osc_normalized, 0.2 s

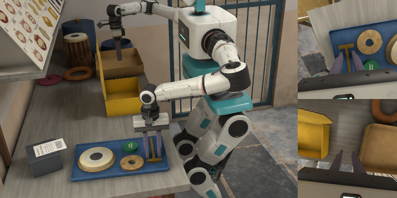R 445 -287 162, -1 -1 -100, 1 -100 1, 34. L 379 445 18, 0 0 -100, 100 -6 0, 34. Base. Camera 503 1495 803, -10 -88 -46, -99 15 -6

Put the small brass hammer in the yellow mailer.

[0.000, 0.000, 0.000, 0.000, 0.000, 0.000, 0.47, 0.004, -0.004, -0.002, 0.000, 0.000, 0.000, 1.00, 0.000, 0.000, 0.000]
